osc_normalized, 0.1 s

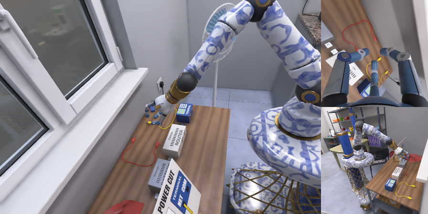R 640 110 229, 65 14 -74, 48 -83 27, 30, tips 0 -23 147, 20 12 147, -20 11 146. Base. Camera 331 585 771, 36 -67 -65, -93 -34 -16

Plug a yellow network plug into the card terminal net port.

[0.066, -0.109, -0.087, 0.017, 0.065, -0.085, 0.58, 0.000, 0.000, 0.000, 0.000, 0.000, 0.000, 0.000, 0.000, 0.000, 0.000, 0.000, 0.000]
